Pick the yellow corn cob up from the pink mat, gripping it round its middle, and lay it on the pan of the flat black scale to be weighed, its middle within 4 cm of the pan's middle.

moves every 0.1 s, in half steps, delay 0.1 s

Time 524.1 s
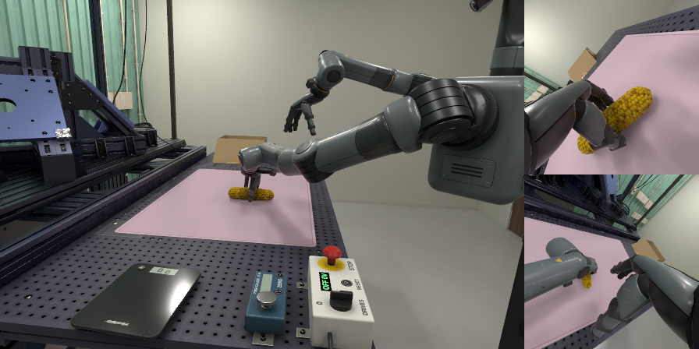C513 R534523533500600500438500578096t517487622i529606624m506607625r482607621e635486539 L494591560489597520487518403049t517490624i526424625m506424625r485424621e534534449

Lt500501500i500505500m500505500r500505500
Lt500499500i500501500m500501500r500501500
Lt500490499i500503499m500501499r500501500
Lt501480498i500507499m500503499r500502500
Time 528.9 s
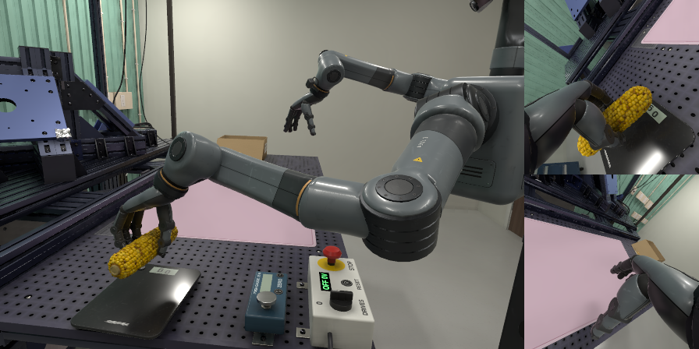C513 R534523533500600500438500578096t517487622i529606624m506607625r482607621e635486539 L444572399496599488595500468043t517487624i526428625m506427625r485427621e544531348

L488546460
L494548473
L496542486
L500534494
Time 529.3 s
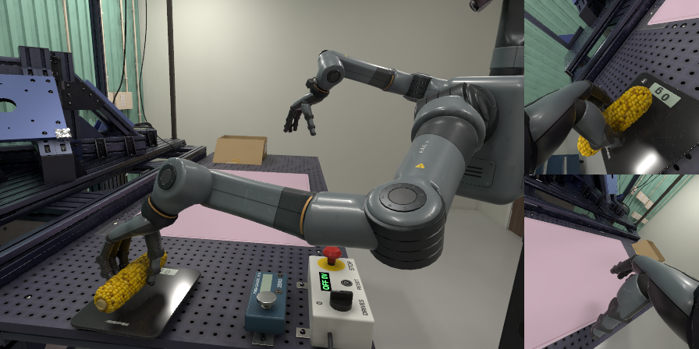C513 R534523533500600500438500578096t517487622i529606624m506607625r482607621e635486539 L441582391496599487596500470043t517487624i526428625m506427625r485427621e546534348

L501528498
L500518500
L501508503
hold
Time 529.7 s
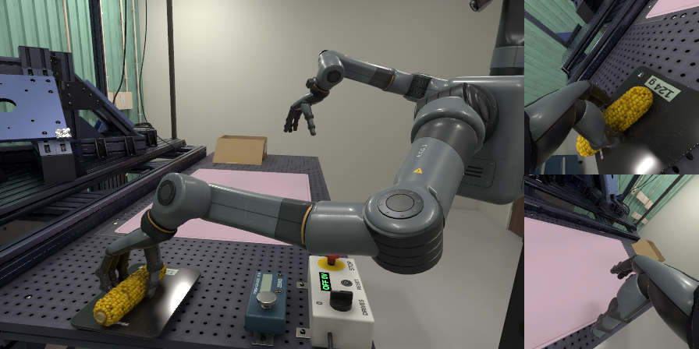C513 R534523533500600500438500578096t517487622i529606624m506607625r482607621e635486539 L441588390496599487595500470043t517488624i526428625m506427625r485427621e546536350

hold
hold
Lt500487499i500507499m500504499r500502500
L501502498t501500500i500500501m500501500r500501500
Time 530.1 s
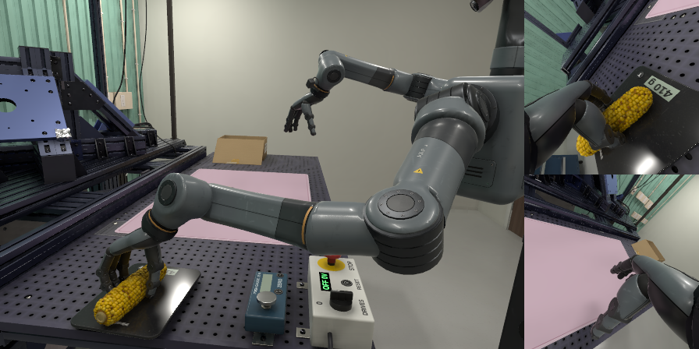C513 R534523533500600500438500578096t517487622i529606624m506607625r482607621e635486539 L441588391496599487596500470043t517488624i526428625m506427625r485427621e546537350

Lt500501500i500499500m500499500r500499500
Lt500501500i500498500m500498500r500498500
Lt500501500i500498499m500497500r500497500
Lt500502500i500497500m500497500r500497500
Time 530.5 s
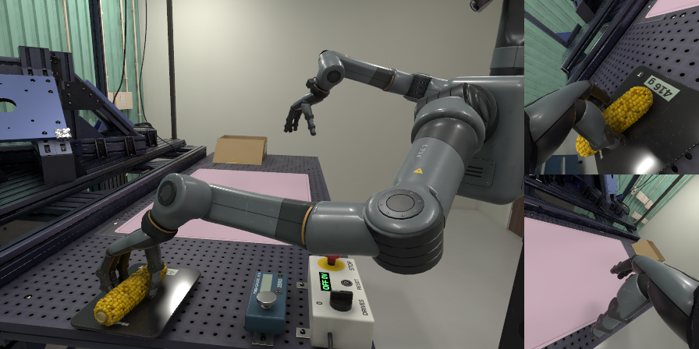C513 R534523533500600500438500578096t517487622i529606624m506607625r482607621e635486539 L441588390496599487595500470047t517490624i526426625m506426625r485426621e546537350

Lt500507500i501489500m500490500r499490500
L500496500t500511500i501484500m500485500r499485500
L500484500t500511500i502483500m500484500r499484500
L502468501t500506500
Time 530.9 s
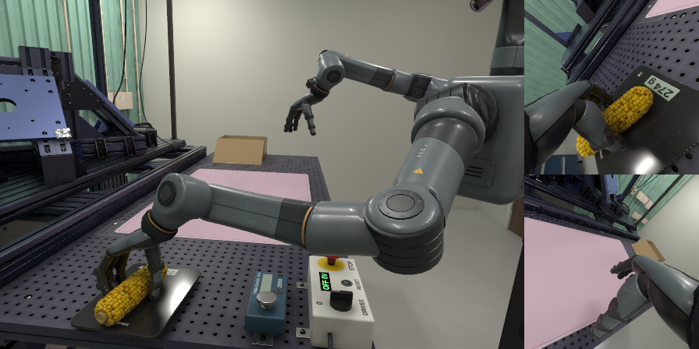C513 R534523533500600500438500578096t517487622i529606624m506607625r482607621e635486539 L441587390496599487596500470068t517498624i527414625m506413625r484413621e547537350

L502454501t500501500
L501440503i500499500
L506428502
L510420501t500499500
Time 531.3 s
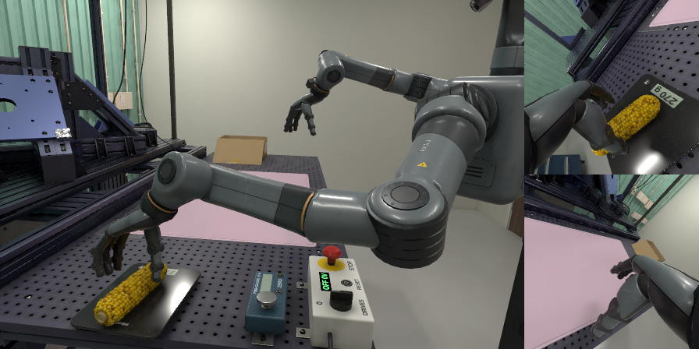C513 R534523533500600500438500578096t517487622i529606624m506607625r482607621e635486539 L441576391496599487596500470079t517501624i528406625m506406625r483406621e546534348

L518422504
L524428504e505476485
L530440504
L532450504
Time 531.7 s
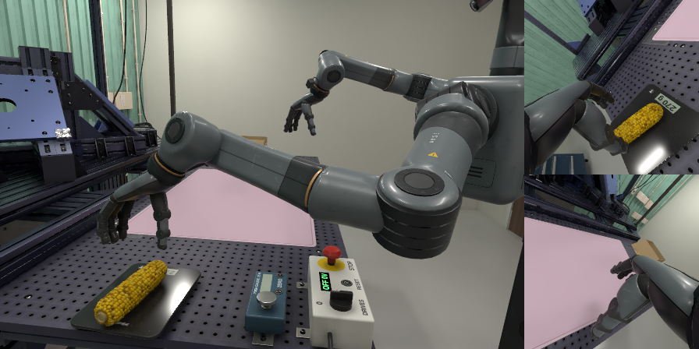C513 R534523533500600500438500578096t517487622i529606624m506607625r482607621e635486539 L445560391496599487596500470078t517501624i528406625m506406625r483406621e547529345

L532464504
L528474503
L518486502
hold
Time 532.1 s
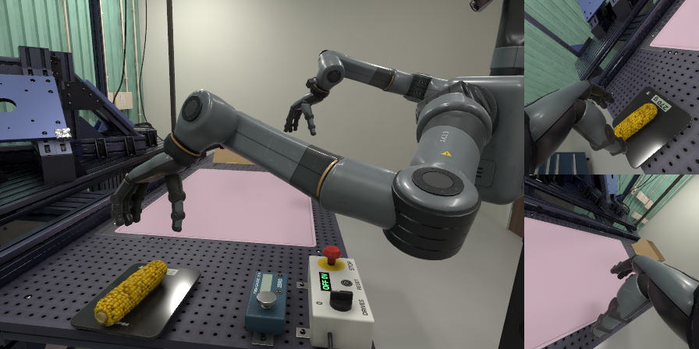C513 R534523533500600500438500578096t517487622i529606624m506607625r482607621e635486539 L452553392496599487596500470078t517501624i528406625m506406625r483406621e550528343

hold
hold
hold
hold
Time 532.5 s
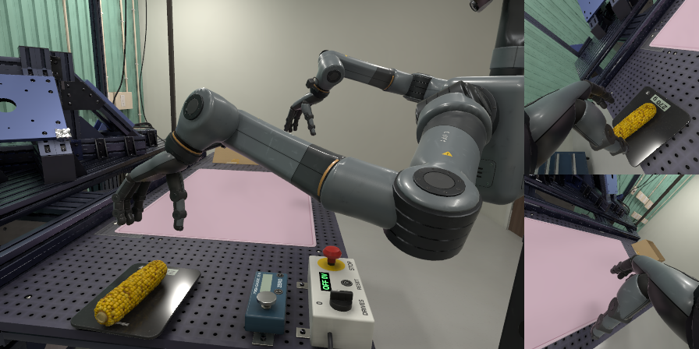C513 R534523533500600500438500578096t517487622i529606624m506607625r482607621e635486539 L452553392496599487596500470078t517501624i528406625m506406625r483406621e550528342

hold
hold
hold
hold
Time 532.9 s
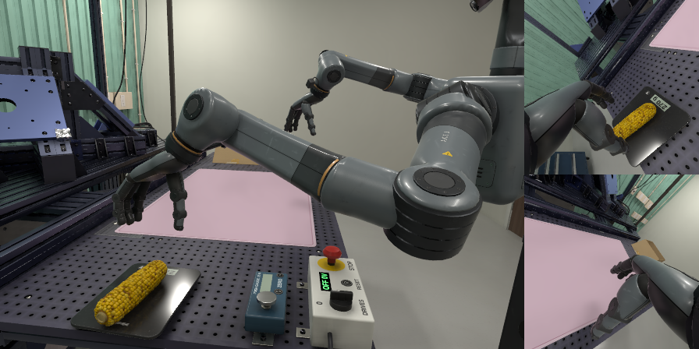C513 R534523533500600500438500578096t517487622i529606624m506607625r482607621e635486539 L452553392496599487596500470078t517501624i528406625m506406625r483406621e550528342

hold
hold
hold
hold
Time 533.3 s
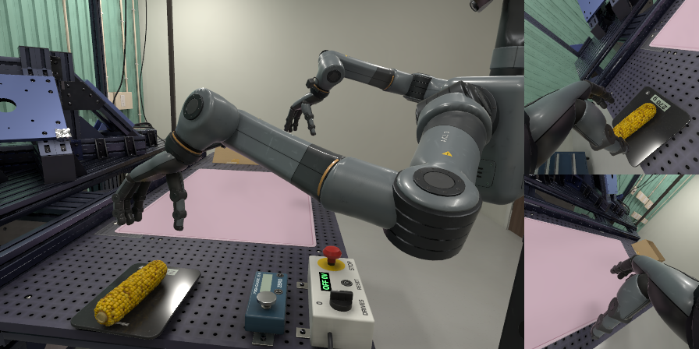C513 R534523533500600500438500578096t517487622i529606624m506607625r482607621e635486539 L452553392496599487596500470078t517501624i528406625m506406625r483406621e550528342

done
